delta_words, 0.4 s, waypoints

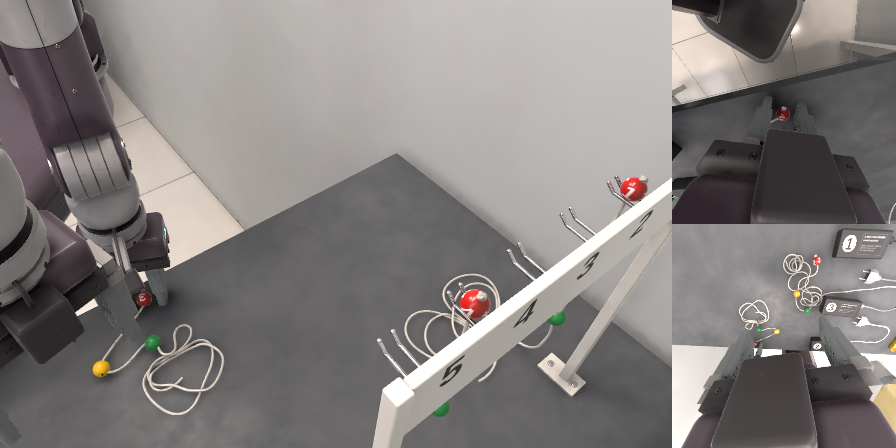R -195 381 202, 0 100 0, -62 0 -79, 94. L -236 589 418, 0 100 0, 98 0 22, 34. Camera 602, 1 73 68, 100 -2 0

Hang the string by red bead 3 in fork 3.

R away 1 tipaway 0 L right 0 tipaway 0 close 5
